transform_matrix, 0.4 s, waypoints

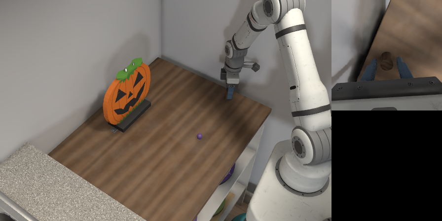R 430 -339 35, -1 0 -100, -41 91 1, 46. Base. Camera 106 820 1168, 32 -60 -73, -88 -48 0
matrix: -0.910 -0.415 -0.005 0.430 -0.415 0.910 0.004 -0.339 0.003 0.006 -1.000 0.035; gripper: 0.046
base: 0.000 0.000 0.000

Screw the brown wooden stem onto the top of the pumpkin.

matrix: -0.906 -0.423 -0.005 0.430 -0.423 0.906 0.004 -0.339 0.003 0.006 -1.000 0.026; gripper: 0.017
